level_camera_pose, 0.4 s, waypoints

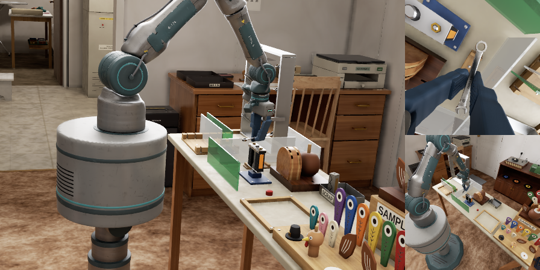R 234 543 1977, 1 100 8, -55 -6 83, 9. Base. Camera 658, 2 26 96, 100 -7 0
R559636744501600508445494583009 B500500500

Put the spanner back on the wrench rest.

R559654745501600508441494581000
